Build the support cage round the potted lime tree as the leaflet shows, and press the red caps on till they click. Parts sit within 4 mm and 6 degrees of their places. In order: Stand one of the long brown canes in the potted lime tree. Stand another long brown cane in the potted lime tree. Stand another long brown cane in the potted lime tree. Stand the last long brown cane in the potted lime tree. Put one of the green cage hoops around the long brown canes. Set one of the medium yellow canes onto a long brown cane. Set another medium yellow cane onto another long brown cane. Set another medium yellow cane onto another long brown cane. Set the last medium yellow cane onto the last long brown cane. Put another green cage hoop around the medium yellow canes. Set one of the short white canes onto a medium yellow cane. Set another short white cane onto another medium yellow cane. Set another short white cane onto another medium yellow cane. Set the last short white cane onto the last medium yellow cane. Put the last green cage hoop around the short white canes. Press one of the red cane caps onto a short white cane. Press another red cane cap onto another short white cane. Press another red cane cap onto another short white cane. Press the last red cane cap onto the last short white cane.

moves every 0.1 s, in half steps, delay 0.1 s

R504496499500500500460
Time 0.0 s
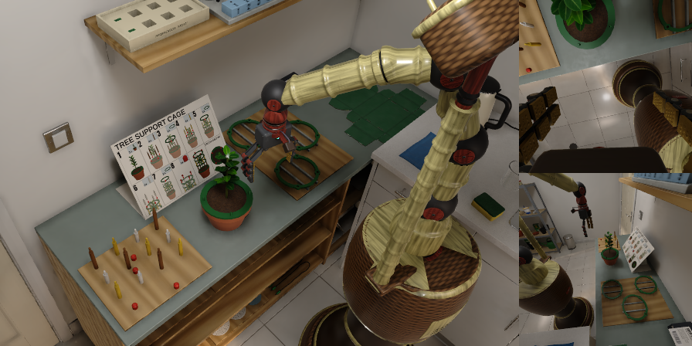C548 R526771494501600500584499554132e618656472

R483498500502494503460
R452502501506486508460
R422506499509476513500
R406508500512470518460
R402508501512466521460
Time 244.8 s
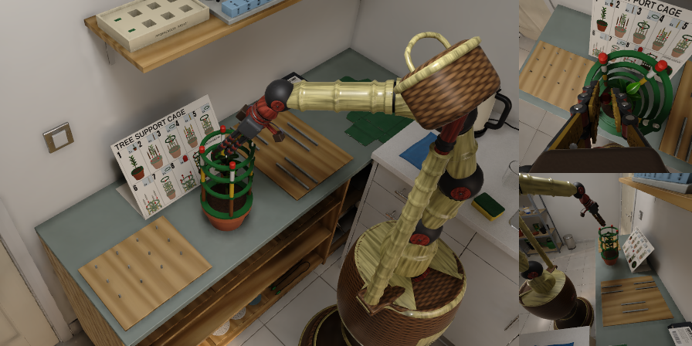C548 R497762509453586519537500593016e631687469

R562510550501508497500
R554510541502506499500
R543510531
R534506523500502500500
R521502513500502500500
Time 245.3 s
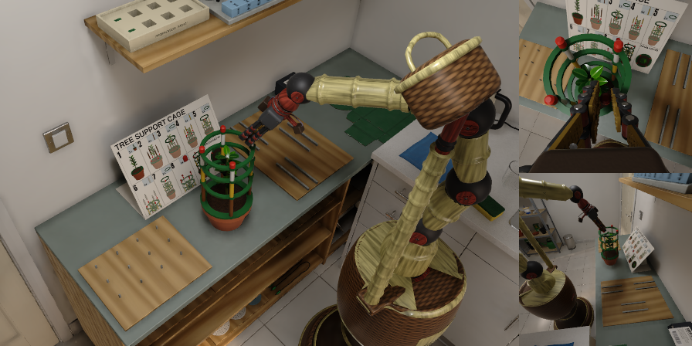C548 R511764521454586522542500591016e639686467

hold
hold
hold
hold
R504498499
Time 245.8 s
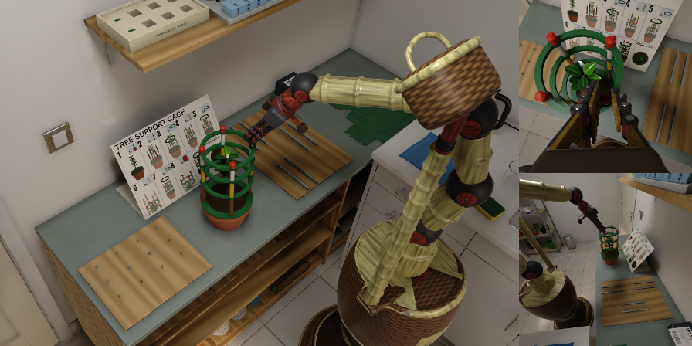C548 R514765523455586522543500590016e640686467

R506500498
R506504498
R504506499
R503506501
R503506501
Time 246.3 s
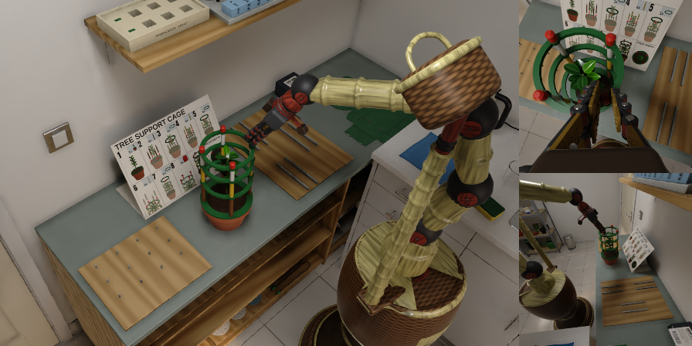C548 R514766523455586522543500590016e641687467

R504506499
R504506499
R504506499
R503506498
R502504499
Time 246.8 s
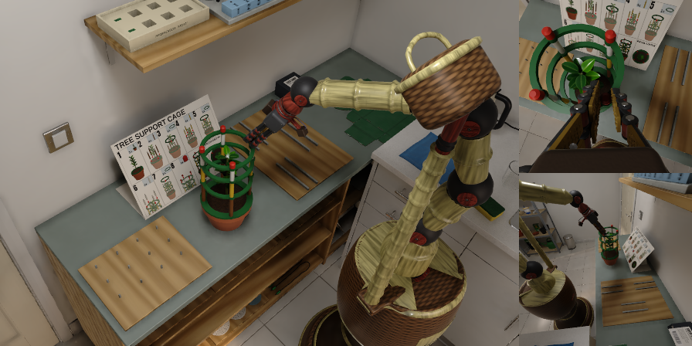C548 R514769523455586522543500590016e640687467

hold
R504500499
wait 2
R503506501
R502510499
R503516498
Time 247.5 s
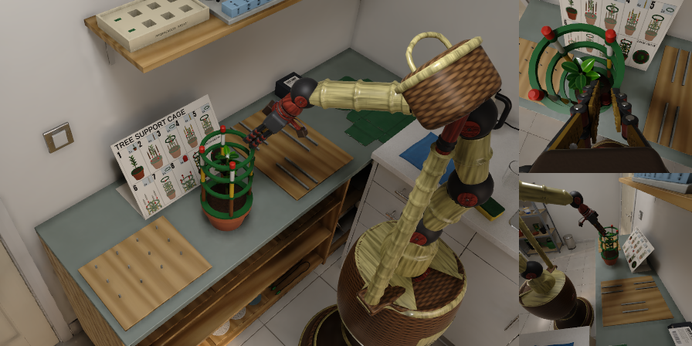C548 R514769523454586522543500590016e640687467

R503520498
R504522499
R503522501
hold
hold
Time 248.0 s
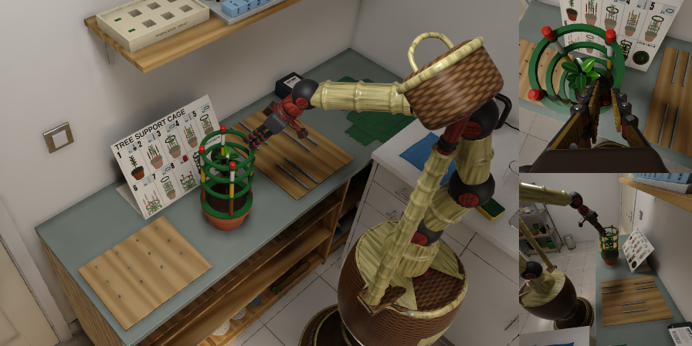C548 R514770523453586523543500590016e640687467

R503514501
R504506499
R503500501
R502498499
R504496499
hold
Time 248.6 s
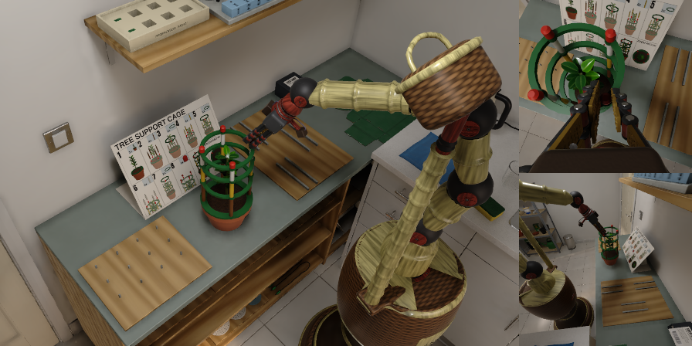C548 R514769523455586522543500590016e640687467

hold
hold
hold
R503496498500500500515
hold
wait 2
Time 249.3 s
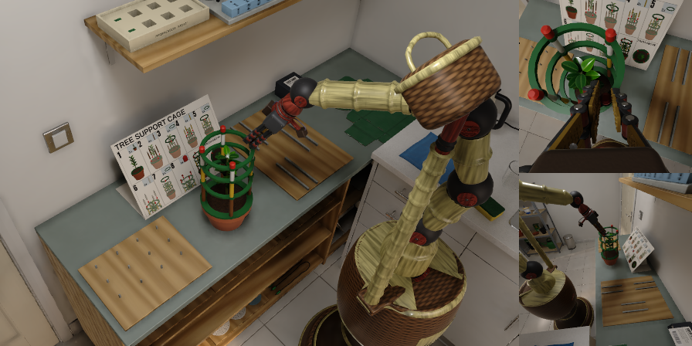C548 R514769522455586522543500590016e640687467

hold
hold
hold
hold
R530486487
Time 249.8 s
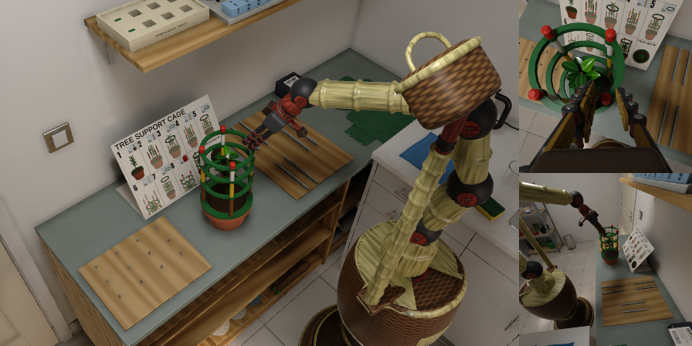C548 R514769522455586522543500590032e640687467

R560474474
R584466463
R589470460
R579476464
R565480468
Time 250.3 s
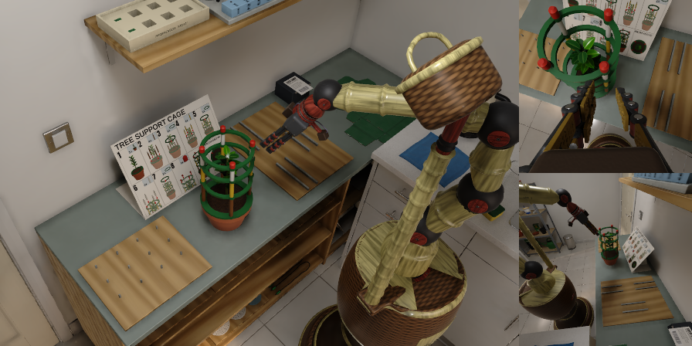C548 R530764515454586522543500590032e655687461

R551484475
R541486482
R527490489
hold
hold
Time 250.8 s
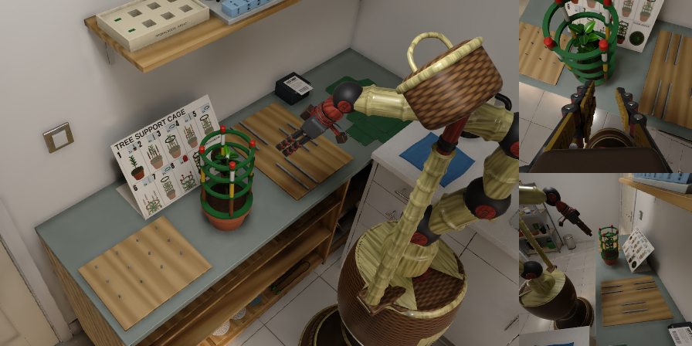C548 R540761510454586522543500590032e667690456

hold
hold
hold
hold
hold
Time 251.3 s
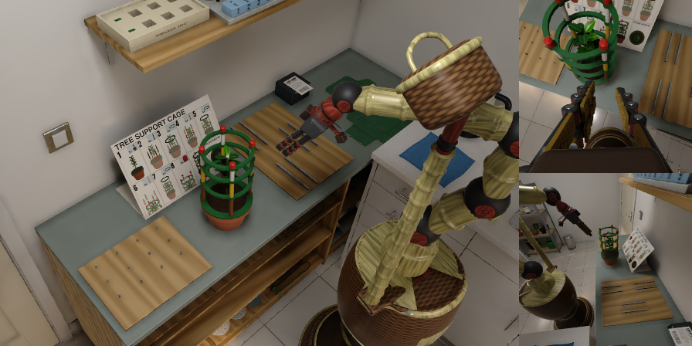C548 R540761510455586522543500590032e667690456

hold
hold
hold
hold
hold
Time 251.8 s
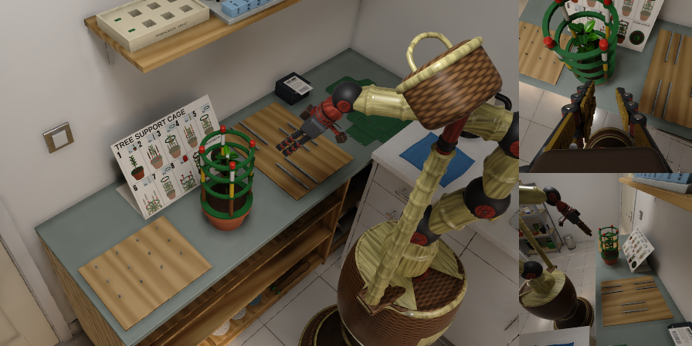C548 R539761510455586522543500590032e667690456

hold
hold
hold
hold
hold
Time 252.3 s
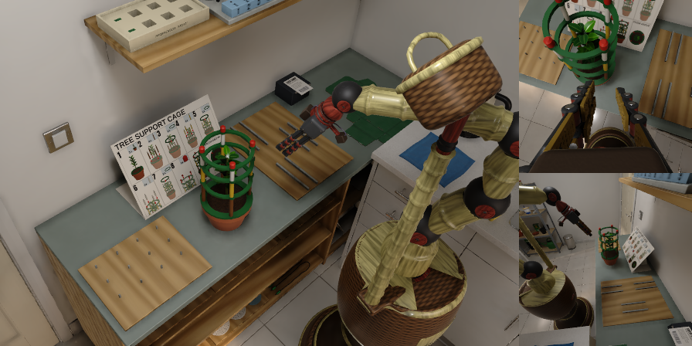C548 R539761510455586522543500590032e667690456

done
